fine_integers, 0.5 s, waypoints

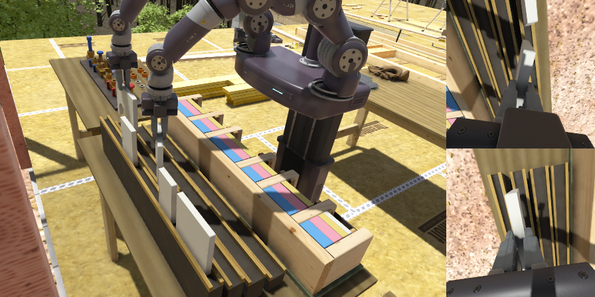R 480 -381 343, 1 -1 -100, -100 1 -1, 16. L 499 -22 340, 1 0 -100, 94 -35 1, 16. Base. Camera 827 727 841, -50 -67 -55, -83 54 10
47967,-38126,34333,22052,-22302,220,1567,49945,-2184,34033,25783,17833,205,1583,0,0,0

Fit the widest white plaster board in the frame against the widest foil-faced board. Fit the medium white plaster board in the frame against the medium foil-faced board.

35693,-33673,34209,22053,-22289,-10,864,43290,-279,34174,30500,7551,211,879,4,-9,-1
